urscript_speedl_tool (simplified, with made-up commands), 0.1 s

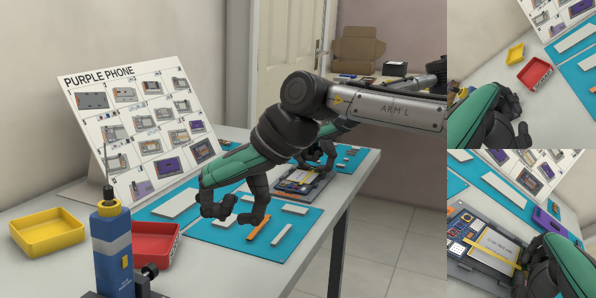R 224 400 1038, 2 100 1, -83 1 55, 6, tips 17 30 106, 18 60 107, 7 42 72, -10 40 64, -22 40 57. L 13 302 570, 0 100 0, 94 0 -35, 6, tips 18 -32 106, 18 -62 108, 7 -44 74, -10 -40 66, -21 -39 60. Base. Camera 1263, 0 31 95, 100 -1 0

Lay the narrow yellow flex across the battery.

right: speedl(in_tool([0.000, 0.000, 0.000, 0.00, 0.00, 0.00]), a=5)
right: rq_move(227)
right: set_thumb([0.000, 0.000, 0.000])
right: set_index([0.000, 0.000, 0.000])
right: set_middle([0.000, 0.000, 0.000])
right: set_ring([0.000, 0.000, 0.000])
right: set_little([-0.003, -0.006, 0.012])
left: speedl(in_tool([0.000, 0.000, 0.000, 0.00, 0.00, 0.00]), a=5)
left: rq_move(239)
left: set_thumb([0.000, 0.000, 0.000])
left: set_index([0.000, 0.000, 0.000])
left: set_middle([0.000, 0.000, 0.000])
left: set_ring([0.000, 0.000, 0.000])
left: set_little([0.000, 0.000, 0.000])
set_base([0.000, 0.000, 0.00])
